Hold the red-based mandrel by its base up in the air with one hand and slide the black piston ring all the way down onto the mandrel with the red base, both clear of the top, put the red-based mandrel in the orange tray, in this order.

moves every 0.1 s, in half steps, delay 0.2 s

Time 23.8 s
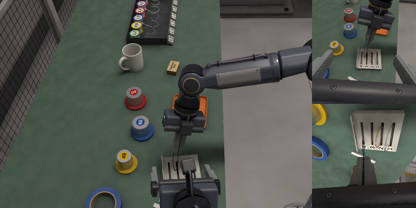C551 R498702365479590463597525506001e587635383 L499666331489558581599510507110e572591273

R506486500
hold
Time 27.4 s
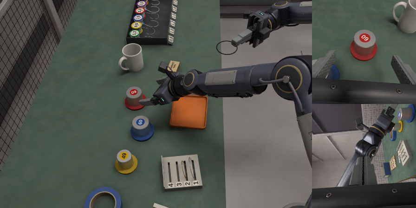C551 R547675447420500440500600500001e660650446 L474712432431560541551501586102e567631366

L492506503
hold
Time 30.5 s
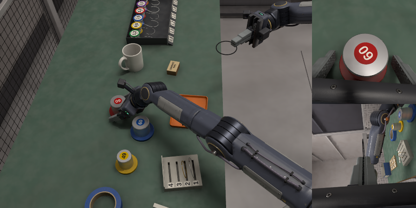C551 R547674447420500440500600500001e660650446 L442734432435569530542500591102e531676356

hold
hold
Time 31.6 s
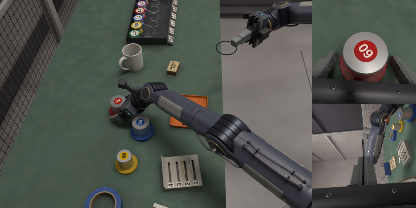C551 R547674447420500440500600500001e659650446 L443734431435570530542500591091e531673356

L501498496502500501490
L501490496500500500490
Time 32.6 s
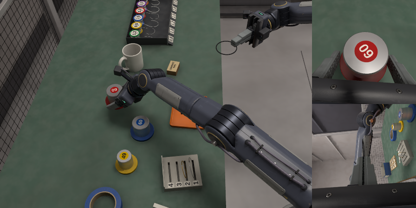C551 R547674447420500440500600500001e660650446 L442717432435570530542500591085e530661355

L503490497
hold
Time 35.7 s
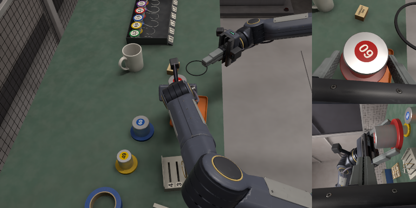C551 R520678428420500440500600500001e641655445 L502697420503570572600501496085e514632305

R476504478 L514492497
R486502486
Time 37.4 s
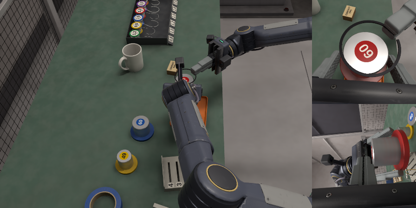C551 R512680422420500440500600500001e633657443 L506696419510569571599500487085e512635302

R498512499
R501518498
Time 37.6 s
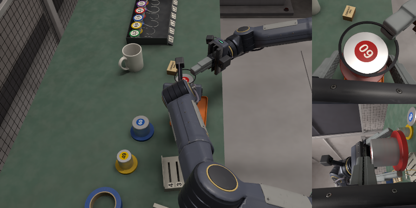C551 R512680422420500440500600500001e633657443 L506696419510569571599500487085e512635302

R503520499
R504524500
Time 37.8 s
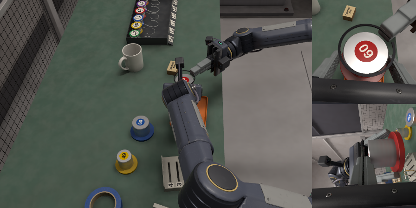C551 R512682422420500440500600500001e632658443 L506696419510569571599500487085e512635302

R503528499
R503530499
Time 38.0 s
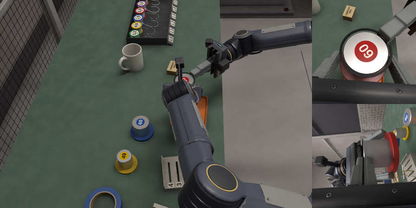C551 R512685423420500440500600500001e632660443 L506696419510569571599500487085e512635302

R503528499
R503522499
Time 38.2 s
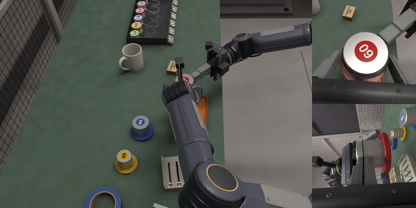C551 R512688422420500440500600500001e632662443 L506696419510569571599500487085e512635302

R503514499
R503508499
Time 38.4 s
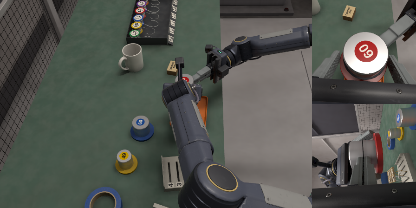C551 R512691422420500440500600500001e631664443 L506696419510569571599500487085e512635302

hold
hold
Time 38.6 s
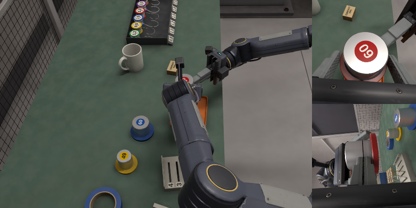C551 R512693422420500440500600500001e631665443 L506696419510569571599500487085e512635302

hold
R501498498500500500510
R501498498500500500507
R503498499
hold
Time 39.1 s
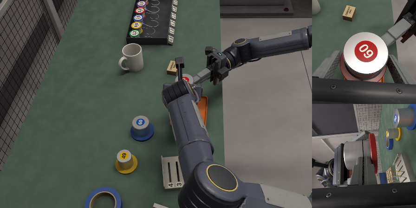C551 R512693422420500440500600500001e631666443 L506696419510569571599500487085e512635302

hold
hold
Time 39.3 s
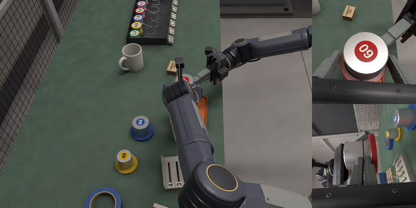C551 R512693422420500440500600500006e631666443 L506696419510569571599500487085e512635302

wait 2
R506498502
R512498507
R525498514
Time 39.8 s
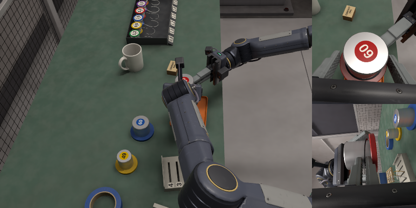C551 R512693423420500440500600500006e631666443 L506696419510569571599500487085e512635302

R536496523502500501540 L503496499
R551490535502500501540 L504504501
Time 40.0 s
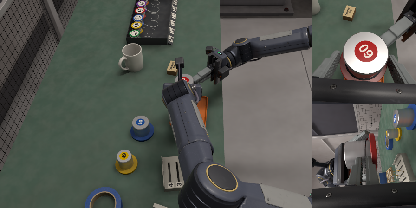C551 R513693423420500440500600500006e632666443 L506696419510569571599500487085e512635302

R564486546500500500540e549492512 L506516507502498501500
R572480552500498500540 L509540514502494501500
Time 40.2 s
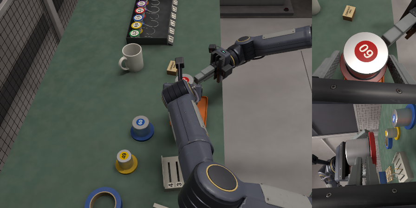C551 R515693425420500440500600500006e635665444 L506696419510569571599500487085e512635302

R574474552500498500540 L513560522500490500500
R571474549500500500527 L513572527500488500500
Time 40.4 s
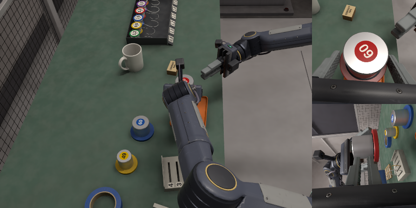C551 R521692430420501440500600501011e641663446 L506698420510569571599500487085e512636303

R561478541 L512574524500488500500
R546482531 L509570514500492500500
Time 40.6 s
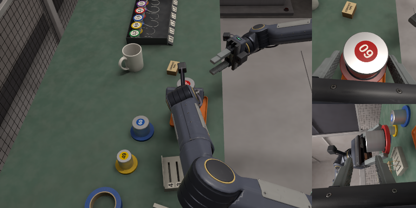C551 R531689437420501440500600501046e647661447 L507706423507569572600500491085e512638307

R529488520 L504560506502496501500
R512494507 L500542500
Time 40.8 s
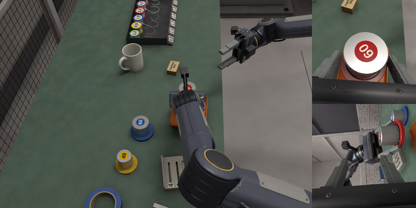C551 R538687442420501440501600501060e652659447 L509715426504569572600499496085e513640313

L501526496
L501508496
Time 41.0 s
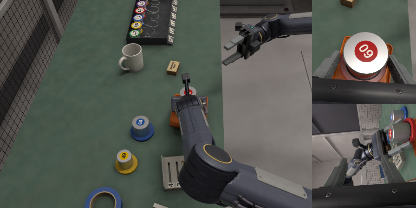C551 R541686445420501440500600501060e654658447 L509722427502569572600500497085e512642316

hold
hold
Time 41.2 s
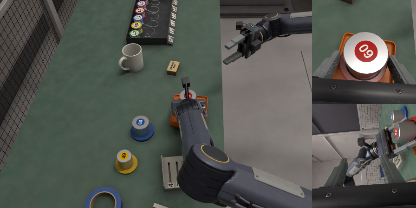C551 R542685445420501440500600501060e655658447 L509725427502569572600500497085e512644317

hold
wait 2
L501494498
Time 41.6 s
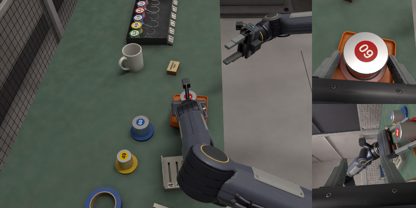C551 R542685445420501440500600501060e655658447 L509726427502569572600500497085e512644317

R499498497
hold
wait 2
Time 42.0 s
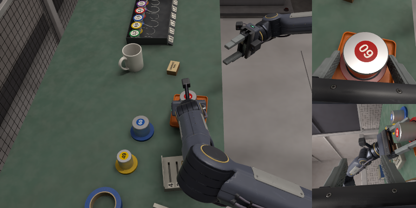C551 R542685445420501440500600501060e654658447 L509726427502569572600500497085e512644317

L502506494500498500500
L504518495
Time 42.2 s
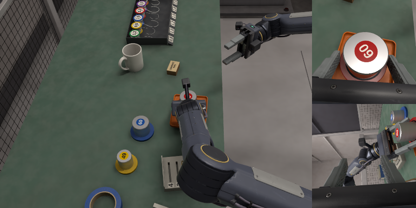C551 R541685445420501440500600501060e654658447 L509725427502569572600500497085e512644317

L504524495
L504526495
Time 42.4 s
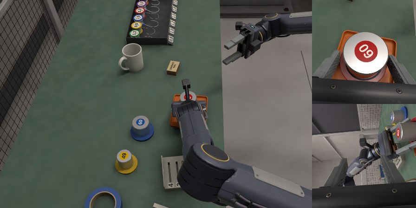C551 R541685445420501440500600501060e654658447 L509727427502569572600500498085e512644318

L502518494
L501508496
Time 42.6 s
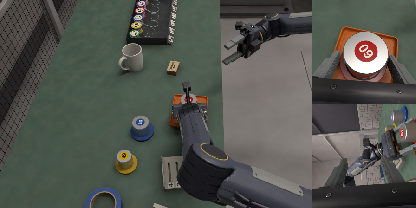C551 R541685445420501440500600501060e654658447 L509730427502569572600500498085e512646319

hold
hold
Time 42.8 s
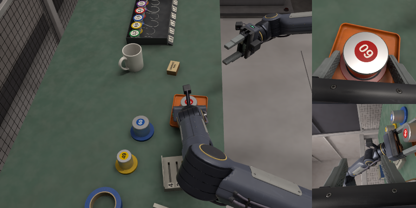C551 R541685445420501440500600501060e654658447 L510733426502569572600500498085e512647319

hold
L503498499500500500510
L503498499500500500509
hold
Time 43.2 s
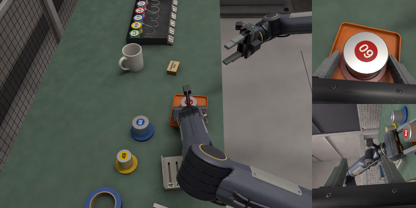C551 R541685445420501440500600501060e654658447 L510733426501569572600500498085e512647319

hold
L501496496
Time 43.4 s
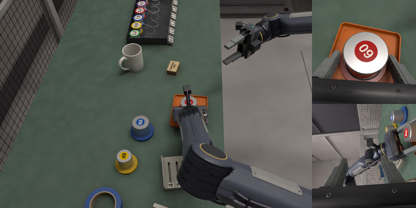C551 R541685445420501440500600501060e654658447 L510733426501569572600500498085e512647320

L500490494e502492501
L501476487500500500516e503480493
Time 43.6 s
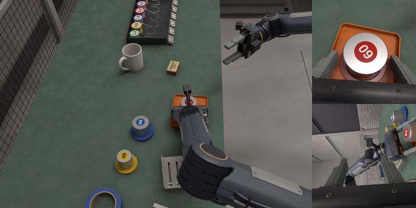C551 R541685445420501440500600501060e654658447 L510732427501569572600500498094e512647320

L501460481e503472480
L500446472e503464465
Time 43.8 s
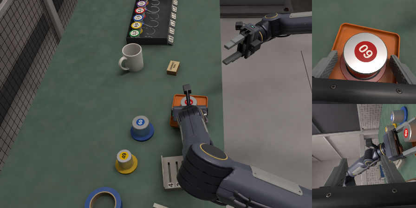C551 R541685445420501440500600501060e654658447 L510732426502569572600500498094e512646319

L500432461e504458452
L500428457e506458446
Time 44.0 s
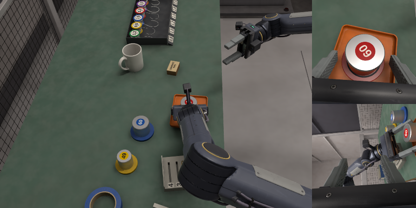C551 R541685445420501440500600501060e654658447 L510729425501569572600500498094e512642317

L501432458e508464447
L502446467
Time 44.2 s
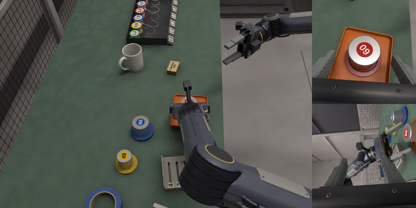C551 R541685445420501440500600501060e654658447 L509720420501569572600500498108e513637312

L502464479
L501480487
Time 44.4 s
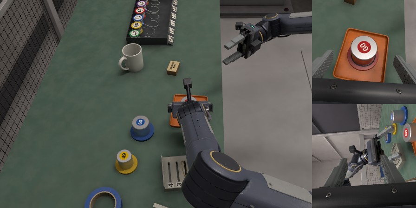C551 R542685445420501440500600501060e654658447 L509713416501569572600500498110e514632306

hold
hold
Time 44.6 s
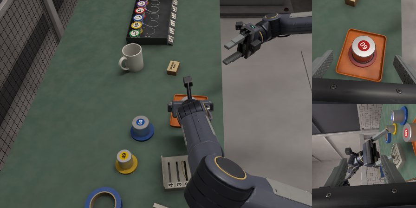C551 R542685445420501440500600501060e654658447 L510709413501569572600500498110e515630302

L500498500
hold
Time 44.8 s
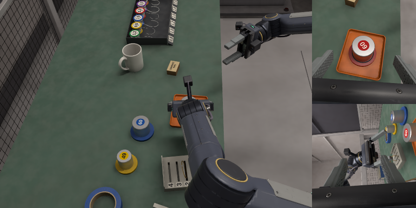C551 R541685445420501440500600501060e654658447 L510708413501570572600500498110e515630302

hold
hold
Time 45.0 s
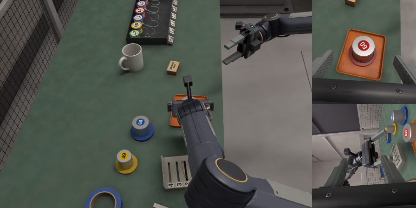C551 R541685445420501440500600501060e654658447 L509708413502569572600500498110e515630302

hold
hold
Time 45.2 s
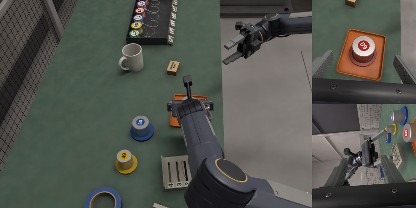C551 R541685445420501440500600501060e654658447 L509708413502569572600500498110e515630302

hold
hold
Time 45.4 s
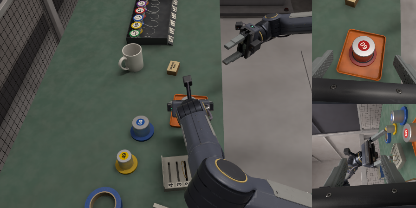C551 R541685445420501440500600501060e654658447 L509708413502569572600500498110e515630302

done
